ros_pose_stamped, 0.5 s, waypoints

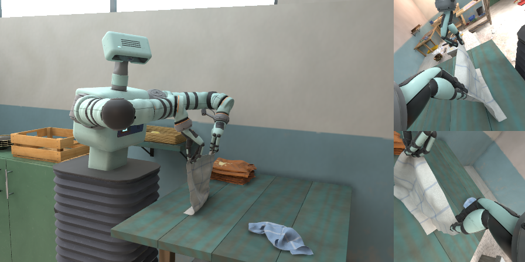R 408 -83 1009, -20 0 -98, 95 24 -20, 0, tips 13 32 106, 18 41 105, 4 42 107. L 412 119 1010, -20 1 -98, -40 91 9, 0, tips 10 -36 105, 19 -40 104, 3 -43 108. Base. Camera 926 -1256 1324, -39 91 -16, 92 40 3
right_pose: {position: {x: 0.4080, y: -0.0831, z: 1.0091}, orientation: {x: -0.612, y: -0.784, z: 0.064, w: 0.080}}
right_gripper: {position: 0.0000}
right_thumb: {thumb_x: 0.0131, thumb_y: 0.0316, thumb_z: 0.1057}
right_index: {index_x: 0.0178, index_y: 0.0412, index_z: 0.1052}
right_middle: {middle_x: 0.0038, middle_y: 0.0423, middle_z: 0.1073}
left_pose: {position: {x: 0.4117, y: 0.1194, z: 1.0097}, orientation: {x: 0.210, y: -0.972, z: -0.024, w: 0.098}}
left_gripper: {position: 0.0000}
left_thumb: {thumb_x: 0.0104, thumb_y: -0.0363, thumb_z: 0.1052}
left_index: {index_x: 0.0192, index_y: -0.0395, index_z: 0.1044}
left_middle: {middle_x: 0.0028, middle_y: -0.0430, middle_z: 0.1077}
base: {forward: 0.0000, left: 0.0000, turn_left: 0.000}

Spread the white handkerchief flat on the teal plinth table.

right_pose: {position: {x: 0.4382, y: -0.0914, z: 0.9772}, orientation: {x: -0.611, y: -0.782, z: 0.075, w: 0.098}}
right_thumb: {thumb_x: 0.0140, thumb_y: 0.0441, thumb_z: 0.1019}
right_index: {index_x: 0.0167, index_y: 0.0331, index_z: 0.1025}
right_middle: {middle_x: 0.0041, middle_y: 0.0356, middle_z: 0.1040}
left_pose: {position: {x: 0.4430, y: 0.1104, z: 0.9779}, orientation: {x: 0.233, y: -0.965, z: -0.031, w: 0.120}}
left_gripper: {position: 0.0006}
left_thumb: {thumb_x: 0.0136, thumb_y: -0.0488, thumb_z: 0.1015}
left_index: {index_x: 0.0173, index_y: -0.0331, index_z: 0.1015}
left_middle: {middle_x: 0.0037, middle_y: -0.0353, middle_z: 0.1038}
